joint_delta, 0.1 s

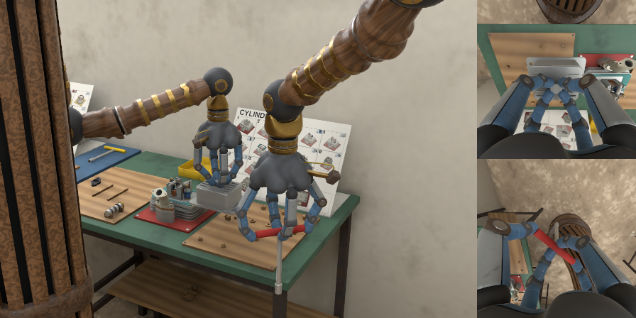R joints 74 91 -147 138 42 -56 -75, 314 -353 239, 0 0 -100, -91 42 0, 103, tips 0 -61 178, 14 -1 178, 0 61 178, -13 0 178. L joints -89 -2 64 109 2 -109 1, 484 61 171, -1 0 -100, -91 42 1, 18, tips 0 18 178, 20 -1 178, 1 -20 178, -19 0 178. Torso joints 662. Base. Camera -438 -1083 807, 61 70 -36, 75 -66 0

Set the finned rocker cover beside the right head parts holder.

R500500500500500500500485t501529492i464500472m503459486r531500476 L501556479452447526505485t500475483i465502474m500536474r534499475 B500500500
